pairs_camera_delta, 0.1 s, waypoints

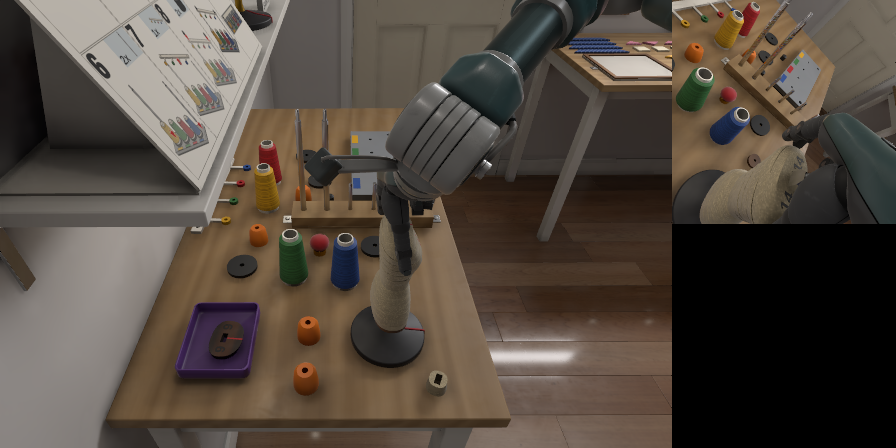R 79 13 564, 8 76 64, -8 -64 76, 96, tips 15 -12 123, 24 105 124, 6 106 126, -10 41 63, -22 39 57. Base. Camera 591, -1 -77 -63

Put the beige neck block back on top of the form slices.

position x=+0 y=-3 z=-3 thumb thumb_x=+0 thumb_y=+0 thumb_z=+0 index index_x=+0 index_y=+0 index_z=+0 middle middle_x=+0 middle_y=-1 middle_z=+0 ring ring_x=+0 ring_y=+0 ring_z=+2 little little_x=+1 little_y=+0 little_z=+2 | base forward=+0 left=+0 turn_left=+0.0
